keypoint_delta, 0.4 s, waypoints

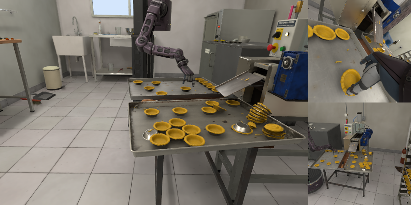R 230 304 1117, 0 100 -1, 60 0 -80, 50, tips 13 -4 105, 13 82 106, 5 37 63, -8 34 55, -18 33 50. Base. Camera 359, 1 37 93, 100 -2 0

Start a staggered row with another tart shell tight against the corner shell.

R485507502503499497496499504t500500500i500499500m500500500r500499500l500500500 B500500500
